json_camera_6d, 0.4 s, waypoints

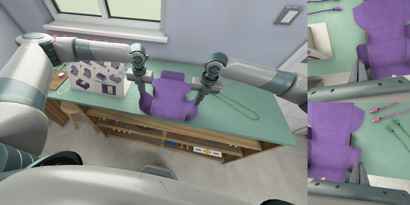R 246 0 668, 1 58 82, 98 17 -13, 2. L -69 -53 706, 0 58 82, 98 17 -12, 2. Base. Head 11 54. Camera 1450, 0 -58 -82
{"right": {"position": [0.246, 0.000, 0.668], "rotation": [0.208, -0.799, 0.565, 0.978, 0.166, -0.125], "gripper": 0.002}, "left": {"position": [-0.069, -0.053, 0.706], "rotation": [0.208, -0.799, 0.564, 0.978, 0.168, -0.122], "gripper": 0.002}, "base": [0.000, 0.000, 0.000], "head": [0.200, 0.950]}

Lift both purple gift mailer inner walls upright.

{"right": {"position": [0.257, 0.010, 0.678], "rotation": [0.210, -0.798, 0.565, 0.978, 0.169, -0.124], "gripper": 0.000}, "left": {"position": [-0.079, -0.046, 0.718], "rotation": [0.207, -0.798, 0.566, 0.978, 0.166, -0.124], "gripper": 0.000}, "base": [0.000, 0.000, 0.000], "head": [0.199, 0.950]}
